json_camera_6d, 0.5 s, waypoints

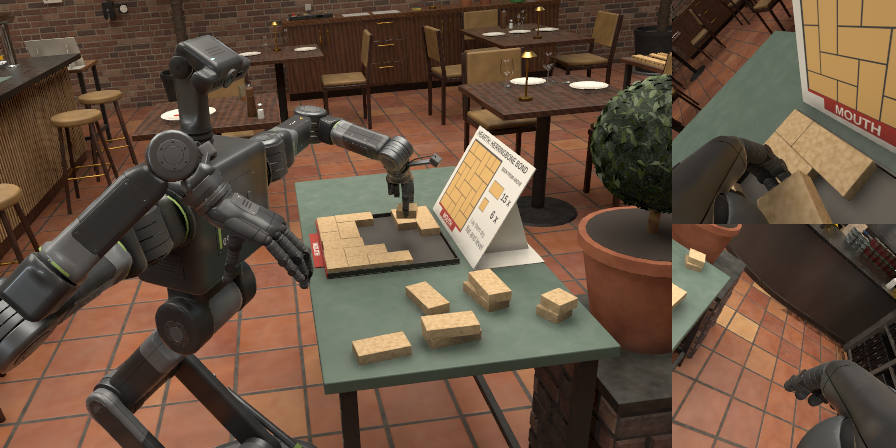R -104 76 916, 7 91 41, 99 -4 -9, 96, tips 15 -12 123, 21 106 124, 4 106 125, -13 107 122, -28 104 102. L 202 -46 1749, 7 91 40, -17 41 -90, 51, tips 15 -14 124, 24 -80 125, 6 -80 125, -10 -42 56, -22 -42 51. Base. Camera 783, -7 -91 -41
{"right": {"position": [-0.104, 0.076, 0.916], "rotation": [0.069, -0.412, 0.909, 0.995, -0.040, -0.093], "gripper": 0.096, "thumb": [0.015, -0.012, 0.123], "index": [0.021, 0.106, 0.124], "middle": [0.004, 0.106, 0.125], "ring": [-0.013, 0.107, 0.122], "little": [-0.028, 0.104, 0.102]}, "left": {"position": [0.202, -0.046, 1.749], "rotation": [0.982, 0.003, -0.187, -0.172, 0.408, -0.897], "gripper": 0.051, "thumb": [0.015, -0.014, 0.124], "index": [0.024, -0.080, 0.125], "middle": [0.006, -0.080, 0.125], "ring": [-0.010, -0.042, 0.056], "little": [-0.022, -0.042, 0.051]}, "base": [0.000, 0.000, 0.000]}

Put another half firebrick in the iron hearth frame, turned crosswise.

{"right": {"position": [-0.104, 0.076, 0.916], "rotation": [0.069, -0.413, 0.908, 0.995, -0.038, -0.093], "gripper": 0.096, "thumb": [0.015, -0.012, 0.123], "index": [0.021, 0.106, 0.124], "middle": [0.004, 0.106, 0.125], "ring": [-0.013, 0.107, 0.122], "little": [-0.028, 0.104, 0.102]}, "left": {"position": [0.144, -0.052, 1.866], "rotation": [0.992, -0.107, 0.061, 0.099, 0.390, -0.916], "gripper": 0.036, "thumb": [0.018, -0.045, 0.117], "index": [0.023, -0.064, 0.122], "middle": [0.006, -0.065, 0.121], "ring": [-0.011, -0.042, 0.056], "little": [-0.021, -0.041, 0.051]}, "base": [0.000, 0.000, 0.000]}
